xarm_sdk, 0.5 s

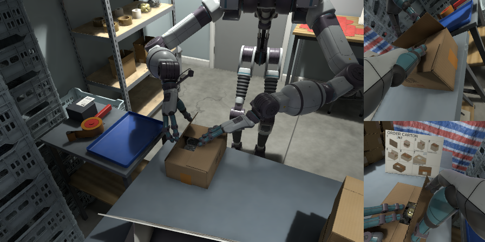R 831 -260 177, 9 42 -91, 99 -16 2, 119, tips 20 -14 151, 29 129 154, 5 130 154. L 781 -77 64, 21 -14 -97, -45 86 -22, 34, tips 73 -128 92, 37 -177 120, 6 -189 126. Base. Camera 1673 35 913, -74 -26 -62, -29 96 -5
right.set_servo_cartesian([830.9, -260.1, 177.3, 178.5, -25.1, 81.2])
right.set_gripper_position(850)
right.move_thumb(20.1, -14.4, 151.5)
right.move_index(29.0, 129.1, 153.7)
right.move_middle(5.5, 130.4, 154.2)
left.set_servo_cartesian([781.4, -77.5, 63.6, -167.0, 7.1, -150.9])
left.set_gripper_position(245)
left.move_thumb(73.2, -128.0, 91.5)
left.move_index(37.0, -176.6, 120.3)
left.move_middle(5.9, -188.8, 126.4)
base.move(0.0, 0.0, 0.0)

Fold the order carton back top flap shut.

right.set_servo_cartesian([838.1, -218.1, 126.2, 175.6, -24.3, 84.0])
right.move_thumb(22.7, -13.3, 151.4)
right.move_index(30.6, 130.5, 152.9)
right.move_middle(5.5, 130.1, 154.4)
left.set_servo_cartesian([784.8, -62.3, 77.7, -168.1, 6.8, -151.5])
left.set_gripper_position(237)
left.move_thumb(72.5, -128.2, 91.6)
left.move_index(37.1, -175.7, 121.3)
left.move_middle(5.8, -187.5, 127.8)
